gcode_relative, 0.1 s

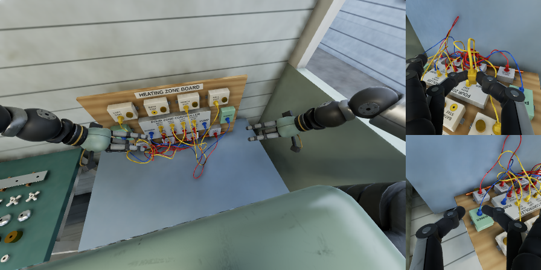R 406 -368 299, 41 36 -84, -5 93 38, 26, tips 0 -22 145, 23 102 129, 0 21 146, -23 102 129. L 451 194 335, 15 -46 -87, 20 88 -43, 6, tips 0 11 143, 23 -78 145, 0 -13 146, -23 -87 141. Base. Camera 126 -19 776, 58 -15 -80, -24 -97 0

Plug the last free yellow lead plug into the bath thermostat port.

T1 G91 G1 X0.0 Y0.0 Z0.0 A0.0 B0.0 C0.0 S25.8
T2 G91 G1 X12.9 Y-18.0 Z3.5 A2.9 B-2.6 C1.3 S0.0
